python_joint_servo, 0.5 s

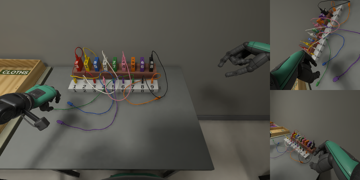R joints 3 43 26 114 91 -81 -4, 423 -301 294, 2 57 -82, 90 34 26, 13, tips 15 27 125, 15 67 126, 6 44 74, -10 40 66, -22 39 59. L joints -28 46 16 136 32 -59 -2, 387 329 136, 20 25 -95, -92 38 -10, 9, tips 15 -30 124, 15 -63 126, 6 -44 74, -10 -40 66, -21 -39 59. Torso joints 328. Base. Head 0 48. Camera 99 0 579, 63 0 -77, 0 -100 0
right.servo_j([0.056, 0.750, 0.458, 1.987, 1.593, -1.410, -0.070])
right.gripper.move(0.013)
right.move_thumb(0.015, 0.027, 0.125)
right.move_index(0.015, 0.067, 0.126)
right.move_middle(0.006, 0.044, 0.074)
right.move_ring(-0.010, 0.040, 0.066)
right.move_little(-0.022, 0.039, 0.059)
left.servo_j([-0.485, 0.796, 0.287, 2.365, 0.555, -1.034, -0.041])
left.gripper.move(0.009)
left.move_thumb(0.015, -0.030, 0.124)
left.move_index(0.015, -0.063, 0.126)
left.move_middle(0.006, -0.044, 0.074)
left.move_ring(-0.010, -0.040, 0.066)
left.move_little(-0.021, -0.039, 0.059)
torso.move(0.328)
base.move(0.000, 0.000, 0.000)
head.move(-0.001, 0.836)

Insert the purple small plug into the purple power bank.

right.gripper.move(0.012)
right.move_thumb(0.015, 0.028, 0.125)
right.move_index(0.015, 0.066, 0.126)
right.move_ring(-0.010, 0.040, 0.065)
right.move_little(-0.021, 0.039, 0.058)
left.servo_j([-0.506, 0.625, -0.027, 2.288, -0.214, -0.970, 0.031])
left.move_index(0.016, -0.064, 0.126)
left.move_little(-0.021, -0.039, 0.060)
head.move(-0.003, 0.833)
